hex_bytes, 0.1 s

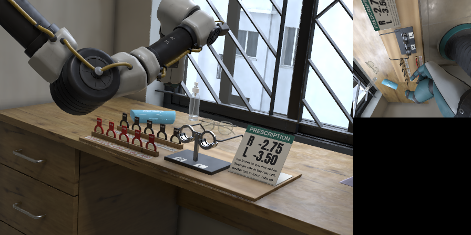R 5 189 1243, -6 25 97, -3 97 -25, 17, tips 15 24 125, 15 69 126, 6 43 74, -10 40 66, -21 39 60. Camera 431, 2 24 97, 100 -8 0

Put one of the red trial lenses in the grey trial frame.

82083B8328058D8952D18800800800800800800800800800800800800800800800
